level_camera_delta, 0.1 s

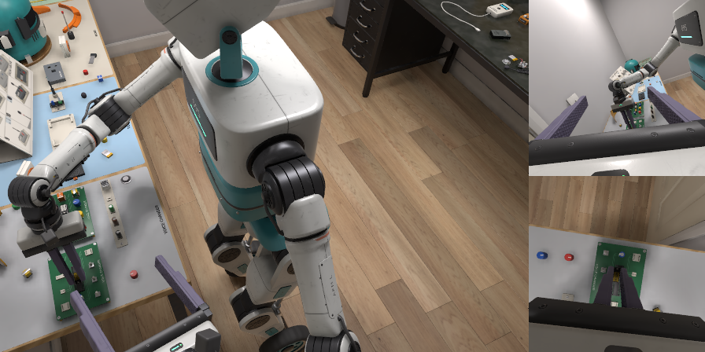R -428 973 464, 12 96 -25, -91 1 -41, 15. L -209 643 297, -65 7 76, 74 32 60, 128. Base. Camera 1814, 2 78 62, 100 -2 0

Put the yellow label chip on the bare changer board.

R496516494499500501486 L500500500500500500500 B500500500
